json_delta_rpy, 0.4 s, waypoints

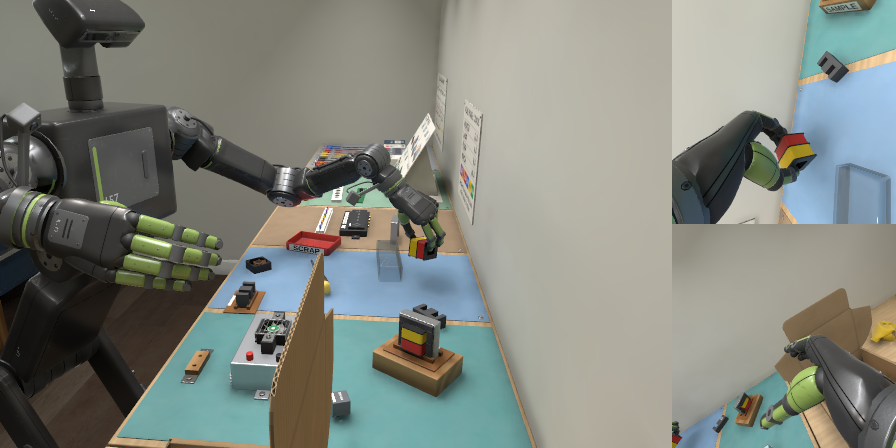R 477 -307 335, 43 80 -41, 90 -42 11, 96, tips 15 -12 123, 21 106 124, 4 106 125, -13 107 122, -28 104 102. L 602 372 109, 17 39 -90, -91 42 1, 37, tips 16 -20 124, 24 -70 125, 6 -73 125, -10 -41 57, -22 -41 52. Base. Camera 853 -764 551, -36 87 -33, 92 38 0

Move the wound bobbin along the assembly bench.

{"right": {"position": {"x": -0.3, "y": -1.0, "z": 0.0}, "rotation": {"roll": 0.0, "pitch": -0.1, "yaw": 0.0}}, "left": {"position": {"x": 8.2, "y": -74.0, "z": -26.1}, "rotation": {"roll": 0.2, "pitch": -0.2, "yaw": 19.7}, "grip": 0.23, "thumb": {"thumb_x": 0.6, "thumb_y": -21.0, "thumb_z": -4.8}, "index": {"index_x": -1.2, "index_y": 9.4, "index_z": -2.6}, "middle": {"middle_x": -0.6, "middle_y": 11.6, "middle_z": -3.8}, "ring": {"ring_x": -1.0, "ring_y": -1.6, "ring_z": -1.4}, "little": {"little_x": 0.2, "little_y": -0.4, "little_z": -0.3}}, "base": {"forward": -0.1, "left": 0.1, "turn_left": 0.0}}
